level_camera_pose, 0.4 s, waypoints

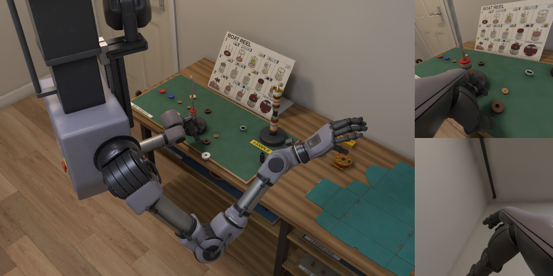R 408 874 1001, 98 18 8, 19 -98 0, 96, tips 15 -12 123, 26 105 124, 5 106 125, -16 106 122, -40 102 103. L -58 1305 1516, 50 87 -3, 5 -6 -100, 29, tips 15 -16 125, 23 -77 126, 5 -43 74, -11 -40 66, -27 -38 59. Base. Camera 1369, -1 66 75, 100 1 0
R602718500598518508519402500096t500500500i500500500m500500500r500500500l500500500 L486826629550587497505494400029t500500500i500500500m500500500r500500500l500500500 B500500500

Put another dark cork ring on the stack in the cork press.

L492831632550587497505494400029
